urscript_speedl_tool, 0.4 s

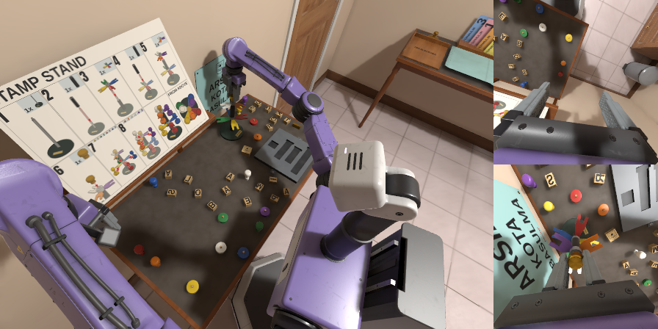R -7 690 851, 0 100 0, 69 0 -73, 28. L -250 477 135, 0 100 0, -41 0 -91, 94. Base. Camera 1673, 6 81 58, 100 -8 0

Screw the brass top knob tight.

speedl(in_tool([0.000, 0.001, 0.000, 0.00, 0.00, 1.78]), a=5) # right
rq_move(254) # right
speedl(in_tool([0.000, 0.000, 0.000, 0.00, 0.00, 0.00]), a=5) # left
rq_move(0) # left
set_base([0.000, 0.000, 0.000])
